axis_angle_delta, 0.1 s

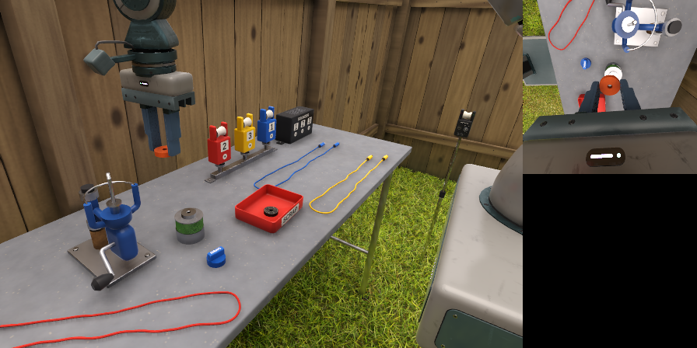R 600 160 974, 0 -1 -100, 100 6 -1, 33. Camera 185 500 1181, 48 -75 -45, -83 -55 2

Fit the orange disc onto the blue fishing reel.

position: 2.3 5.4 0.7; rotation: 0.56 -0.83 -0.03 0.2; gripper: 0.1
